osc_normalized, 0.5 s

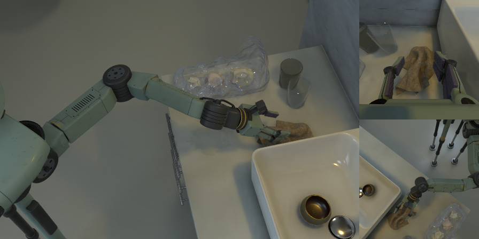R 737 -542 893, 61 -57 -55, -68 -73 0, 69. Camera -52 -784 2127, 44 35 -83, 55 -83 -6

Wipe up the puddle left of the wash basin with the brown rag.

[-0.236, 0.337, 0.357, -0.009, 0.005, -0.002, -0.47]
